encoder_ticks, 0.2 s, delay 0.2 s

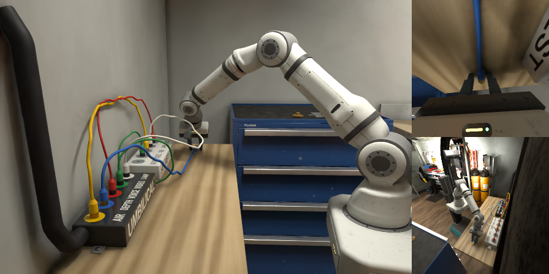R joints 22 43 82 -37 45 -96, 656 -345 17, 7 -48 -87, 99 14 0, 30. Torso joints 420. Camera 297 844 379, 25 -94 -25, -97 -26 0
2301,2543,2978,1632,2562,952,30,420

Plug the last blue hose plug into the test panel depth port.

2301,2543,2977,1633,2563,951,0,420
